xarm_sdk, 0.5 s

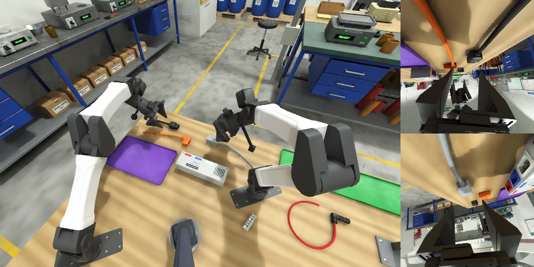R 312 -251 75, 49 50 -72, -66 75 7, 62. L 489 -17 62, -27 -69 -67, 79 -55 25, 56. Camera -87 -23 640, 60 -19 -77, -31 -95 0
right.set_servo_cartesian([312.4, -251.4, 75.0, 174.6, 44.0, -142.1])
right.set_gripper_position(703)
left.set_servo_cartesian([489.2, -17.2, 62.0, 159.7, 44.5, 40.5])
left.set_gripper_position(635)

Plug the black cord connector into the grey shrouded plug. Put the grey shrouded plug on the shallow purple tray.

right.set_servo_cartesian([319.4, -252.2, 70.3, 178.4, 44.4, -138.5])
left.set_servo_cartesian([487.4, -27.5, 57.3, 157.1, 43.9, 34.4])
